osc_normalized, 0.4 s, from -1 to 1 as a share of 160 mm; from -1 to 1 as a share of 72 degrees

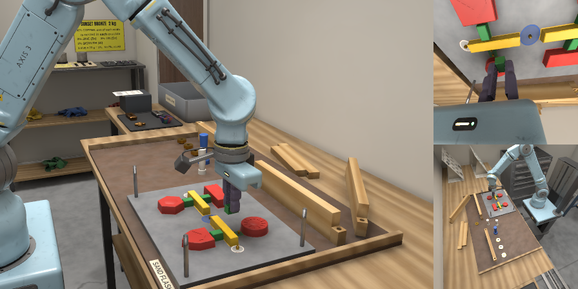R 494 -173 80, 0 0 -100, -7 100 0, 14. Base. Camera 162 -840 445, 39 86 -32, 91 -41 1

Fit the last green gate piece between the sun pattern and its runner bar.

[0.004, -0.112, -0.099, 0.003, 0.001, -0.046, 1.00, 0.000, 0.000, 0.000]
